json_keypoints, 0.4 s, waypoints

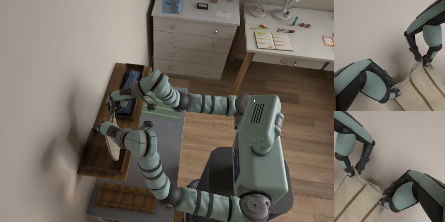R 622 -26 1345, 42 28 -86, 87 13 47, 0, tips 14 27 104, 18 37 104, 6 38 106. L 623 62 1347, 41 -29 -86, -86 17 -47, 0, tips 13 -24 104, 17 -37 103, 3 -36 104. Base. Camera 391 458 2111, 3 -55 -83, -99 -11 4
{"right": {"points": [571.3, -58.9, 1448.3, 613.6, -27.2, 1340.1, 631.0, -24.5, 1349.5], "thumb": [13.9, 26.8, 104.4], "index": [18.3, 37.4, 103.9], "middle": [5.5, 38.2, 105.6]}, "left": {"points": [574.0, 97.3, 1450.2, 614.6, 63.9, 1341.9, 632.0, 60.4, 1351.3], "thumb": [13.3, -23.6, 104.2], "index": [17.3, -36.5, 103.4], "middle": [3.5, -35.9, 104.3]}, "base": [0.0, 0.0, 0.000]}

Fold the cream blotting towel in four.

{"right": {"points": [561.0, -61.9, 1470.8, 603.4, -30.3, 1362.6, 620.9, -27.7, 1372.1], "thumb": [14.1, 43.1, 99.0], "index": [15.6, 28.5, 99.0], "middle": [4.4, 32.2, 102.3]}, "left": {"points": [562.9, 94.0, 1472.4, 603.6, 60.5, 1364.1, 620.9, 57.0, 1373.5], "thumb": [13.1, -29.9, 102.5], "index": [16.9, -33.6, 102.0], "middle": [3.1, -35.4, 104.0]}, "base": [0.3, 0.2, 0.000]}
